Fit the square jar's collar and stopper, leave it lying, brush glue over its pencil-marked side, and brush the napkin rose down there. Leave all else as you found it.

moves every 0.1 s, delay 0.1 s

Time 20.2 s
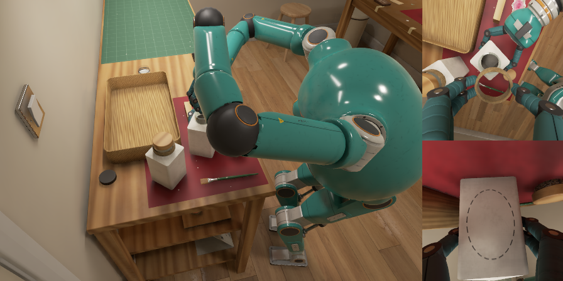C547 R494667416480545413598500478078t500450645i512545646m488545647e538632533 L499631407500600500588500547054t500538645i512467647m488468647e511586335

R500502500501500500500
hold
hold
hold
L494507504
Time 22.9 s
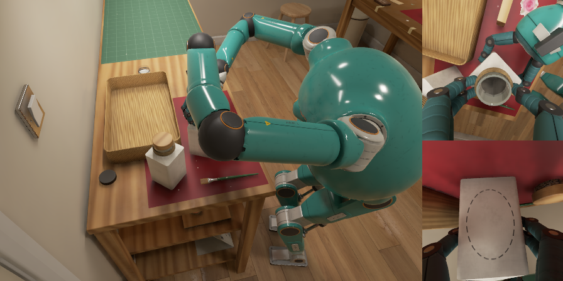C547 R494667416480546414597500478078t500450645i512545646m488545647e537631533 L494648412500600500588500548054t500538645i512467646m488468646e506594339

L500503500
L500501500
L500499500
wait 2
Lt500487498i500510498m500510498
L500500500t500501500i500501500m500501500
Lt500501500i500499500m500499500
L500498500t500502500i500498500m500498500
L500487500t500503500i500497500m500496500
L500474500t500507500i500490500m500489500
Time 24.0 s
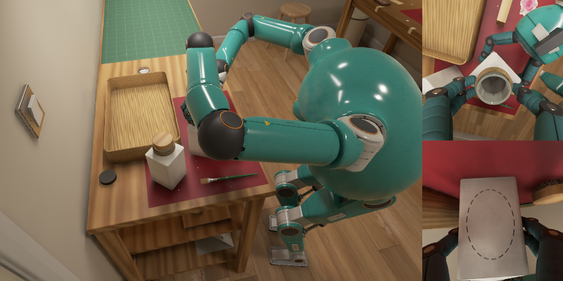C547 R493667416480546414598500478078t500450645i512545646m488545647e537631533 L494647412500600500588500547059t500541645i512464647m488465647e506594339

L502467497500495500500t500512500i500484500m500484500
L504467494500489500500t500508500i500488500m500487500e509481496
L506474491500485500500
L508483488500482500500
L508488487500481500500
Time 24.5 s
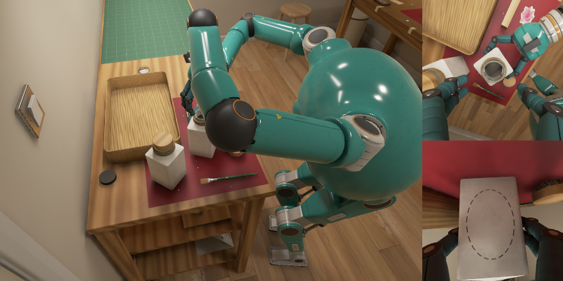C547 R494667416480546414597500478078t500450645i512545646m488545647e537631533 L496632409500600500579500562084t500551645i512450647m488450647e510586337

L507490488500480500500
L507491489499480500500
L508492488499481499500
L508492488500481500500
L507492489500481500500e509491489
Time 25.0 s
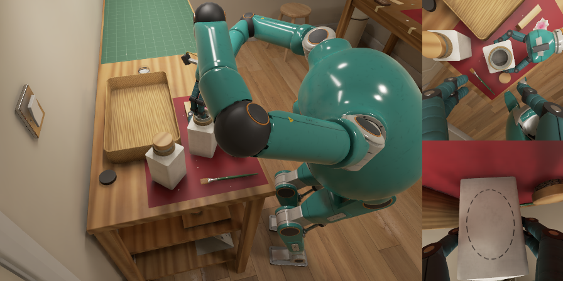C547 R493667416480546414598500478078t500450645i512545646m488545647e537631533 L500627402500600500551500586084t500551645i512450647m488449647e514582331

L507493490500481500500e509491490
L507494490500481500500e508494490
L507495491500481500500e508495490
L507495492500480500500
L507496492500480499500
